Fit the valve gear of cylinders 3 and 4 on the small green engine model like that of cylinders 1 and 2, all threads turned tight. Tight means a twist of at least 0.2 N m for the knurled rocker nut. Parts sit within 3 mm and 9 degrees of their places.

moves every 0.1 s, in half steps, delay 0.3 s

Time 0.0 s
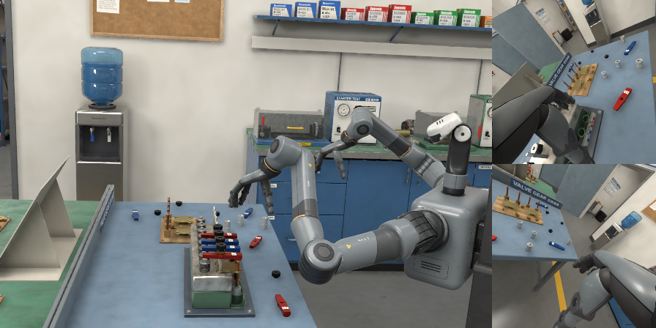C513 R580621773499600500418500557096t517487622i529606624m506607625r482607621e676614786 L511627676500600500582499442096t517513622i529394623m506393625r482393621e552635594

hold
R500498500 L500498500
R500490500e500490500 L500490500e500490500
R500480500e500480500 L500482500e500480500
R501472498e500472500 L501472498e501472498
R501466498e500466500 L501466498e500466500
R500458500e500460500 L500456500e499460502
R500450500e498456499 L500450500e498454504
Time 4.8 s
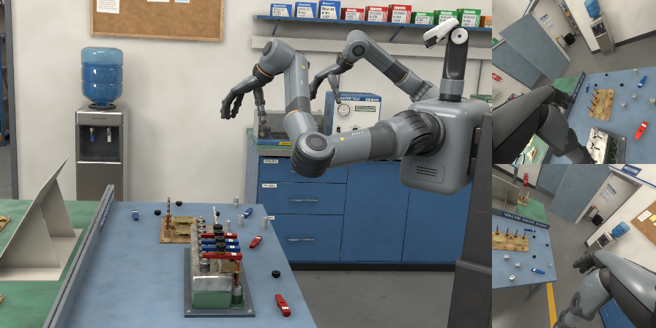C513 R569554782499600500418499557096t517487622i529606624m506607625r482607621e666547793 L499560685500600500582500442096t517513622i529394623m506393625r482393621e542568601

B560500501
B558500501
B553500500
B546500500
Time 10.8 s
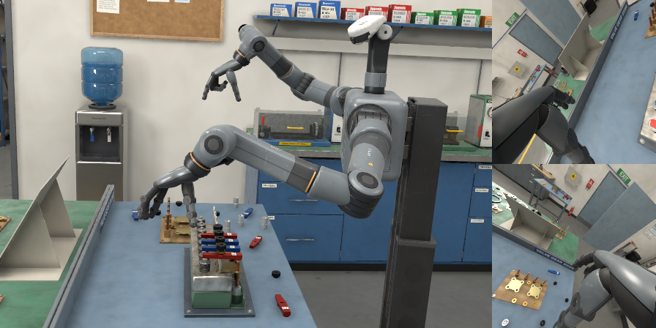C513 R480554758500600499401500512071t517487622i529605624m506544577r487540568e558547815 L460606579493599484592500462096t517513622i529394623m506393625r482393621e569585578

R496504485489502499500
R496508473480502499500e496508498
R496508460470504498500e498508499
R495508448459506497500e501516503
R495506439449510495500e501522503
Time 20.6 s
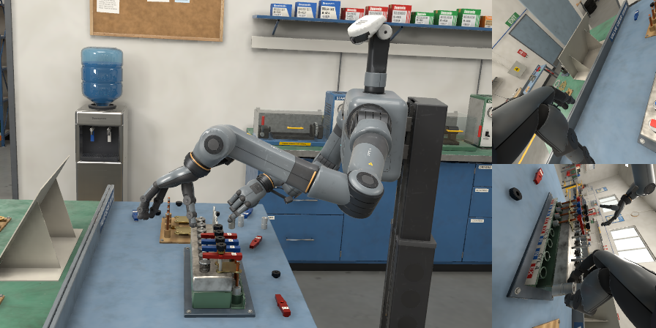C513 R495641693434574508468481407007t516529623i525561625m506544563r486542556e580618789 L460606579493599484592500462096t517513622i529394623m506393625r482393621e569585578

R509494402498470499500
R510494404498470499500
R509494406498470499500t503510497m500501500
R507504423498474499500
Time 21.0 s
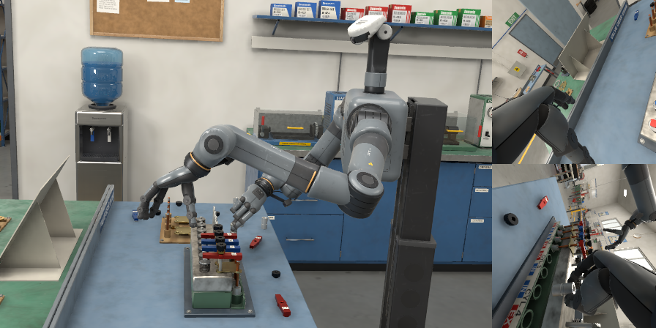C513 R497640671434575493489481402007t516529623i525561625m506544563r486542556e567617781 L460606579493599484592500462096t517513622i529394623m506393625r482393621e569585578

R504522448500482500500
R497536470500490500500
R490538488
R487530498
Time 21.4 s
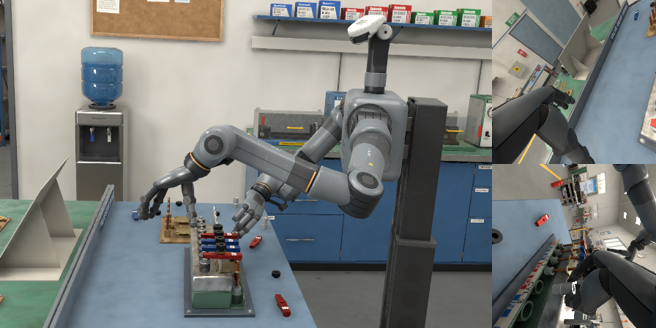C513 R499641652437575480509481402007t517529623i525561625m506545563r486542556e555613770 L460606579493599484592500462096t517513622i529394623m506393625r482393621e569585578

R490518502
R495508502
R497504501
hold
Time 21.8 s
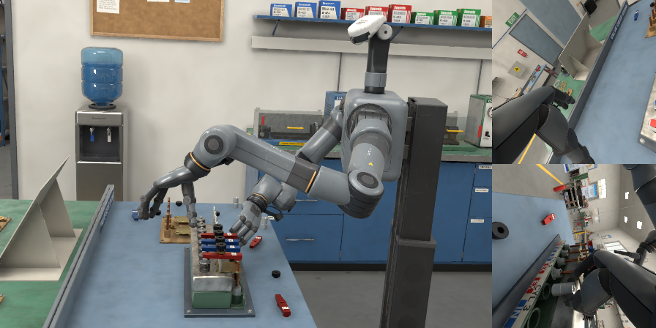C513 R497648649437575478511481403008t517529623i525561625m506545563r486542556e554614766 L460606579493599484592500462096t517513622i529394623m506393625r482393621e569585578

hold
R500500500
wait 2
R500504500496500498500
R499510502494500495500
R499512502
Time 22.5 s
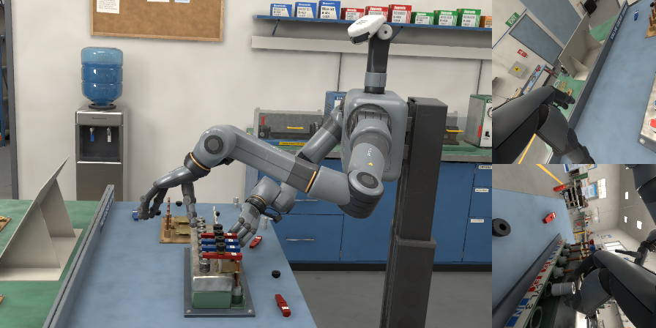C513 R496649649437575478511481403008t517529623i525561625m506545563r486542556e554614766 L460606579493599484592500462096t517513622i529394623m506393625r482393621e569585578

R500512500
R500514500
R500516500
R500520500
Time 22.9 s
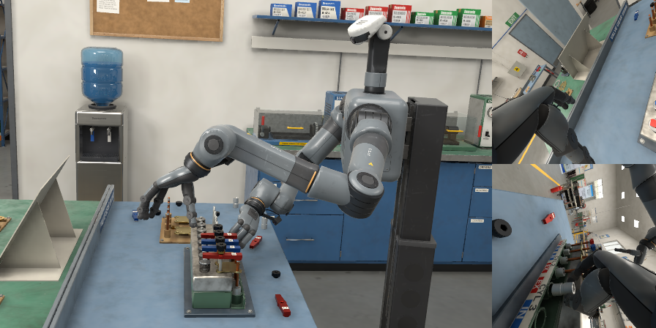C513 R496651649439576476511478403008t517529623i525561625m506545563r486542556e555614766 L460606579493599484592500462096t517513622i529394623m506393625r482393621e569585578

R500524500
R499522502
R500514500
R500506500
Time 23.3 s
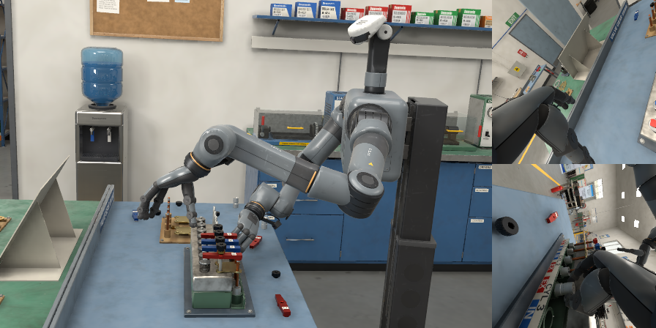C513 R496655649439575476511478403008t517529623i525561625m506545563r486542556e556616765 L460606579493599484592500462096t517513622i529394623m506393625r482393621e569585578

hold
hold
Rt501507499i499492497
Rt501502500i500497499
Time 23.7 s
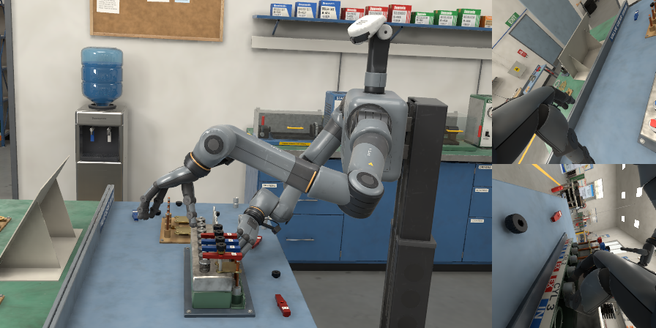C513 R496658649439576476511478403008t517529623i525561625m506545563r486542556e558617764 L460606579493599484592500462096t517513622i529394623m506393625r482393621e569585578

Rt500499500i500501500
Rt500499500i500501500
Rt500498500i500502500
Rt500498500i500502500
Rt500494500i501507500m500500502r500499502
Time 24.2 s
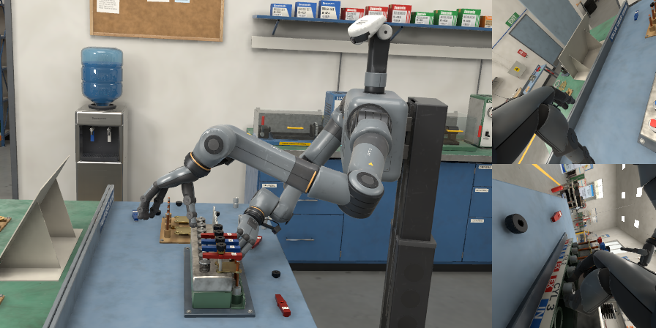C513 R496658649439576476511478403009t517528623i525562625m506545563r486542556e558617764 L460606579493599484592500462096t517513622i529394623m506393625r482393621e569585578

Rt500493500i501507500m500499505r500499505
Rt499492500m500498507r500499505
Rt499494500i500502500m500499507r500499506
Rm500500506r500499505
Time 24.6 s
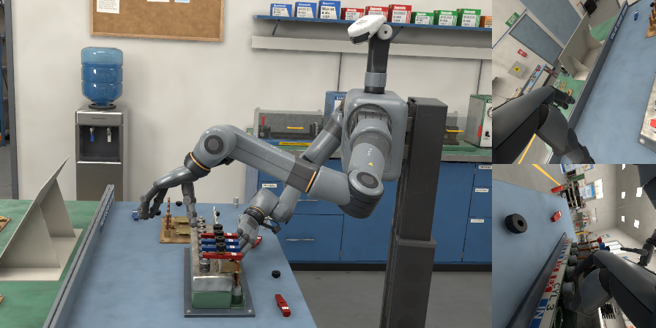C513 R496658649439576476511478403013t517525623i525565625m506545564r487542557e558617764 L460606579493599484592500462096t517513622i529394623m506393625r482393621e569585578

R505494503r500499504
R512484504r500500503
R523468503t500502500m500500501
R530454504t500505500m500500501
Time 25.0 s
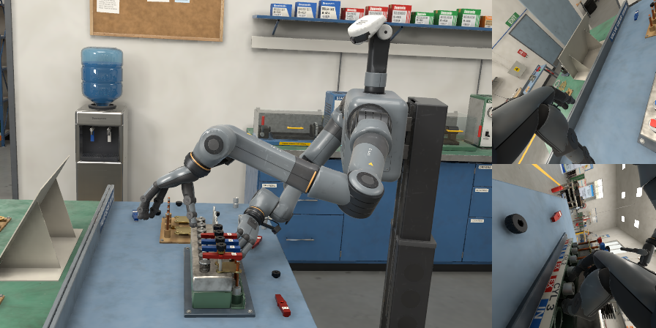C513 R496658649439576476511478403022t517519623i526570625m506543572r487540564e558617764 L460606579493599484592500462096t517513622i529394623m506393625r482393621e569585578

R519442512500502500500t500506500
R505440525501508498500
R503462553501518498500
R501488583502528501500
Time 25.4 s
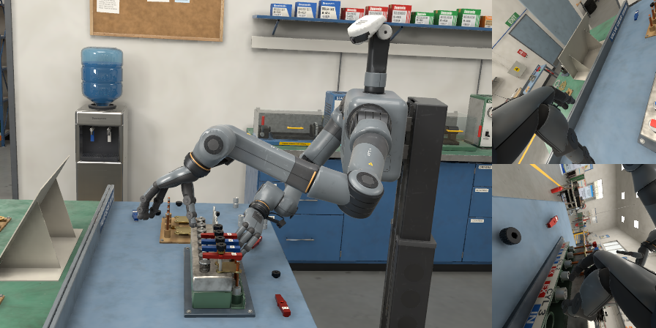C513 R500652650439575476511478403022t517519623i526570625m506544574r487540567e558616767 L460606579493599484592500462096t517513622i529394623m506393625r482393621e569585578

R502502599502532501500
R503504602502532501500
R503504602502534501500e573512546
R499504600502534501500
